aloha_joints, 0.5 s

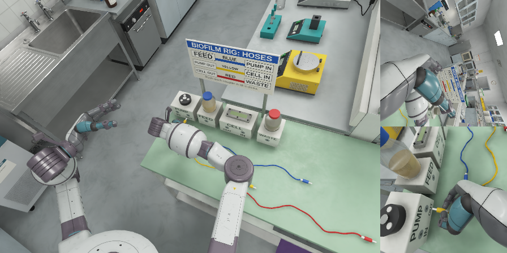R joints 119 9 -89 82 -126 99 16, 879 109 42, 70 24 -67, -19 -84 -51, 0, tips 26 42 133, 28 69 136, 9 56 78. L joints 107 46 -11 136 -117 97 -33, 589 179 558, 56 -83 1, -78 -52 36, 119, tips 21 13 152, 30 -130 154, 6 -130 154. Torso joints 329. Base. Camera 235 -300 1153, 48 28 -83, 24 -95 -18
[1.861, 0.794, -0.184, 2.368, -2.043, 1.695, -0.581, 1.00, 0.021, 0.013, 0.152, 0.030, -0.130, 0.154, 0.006, -0.130, 0.154, 2.074, 0.152, -1.549, 1.424, -2.207, 1.732, 0.271, 0.00, 0.026, 0.042, 0.133, 0.028, 0.069, 0.136, 0.009, 0.056, 0.078, 0.329, 0.000, 0.000, 0.000]

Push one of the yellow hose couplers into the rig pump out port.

[1.861, 0.794, -0.184, 2.368, -2.042, 1.695, -0.581, 1.00, 0.021, 0.013, 0.152, 0.030, -0.130, 0.154, 0.006, -0.130, 0.154, 2.075, 0.147, -1.549, 1.403, -2.207, 1.723, 0.260, 0.00, 0.028, 0.050, 0.130, 0.029, 0.061, 0.131, 0.009, 0.056, 0.079, 0.329, 0.000, 0.000, 0.000]
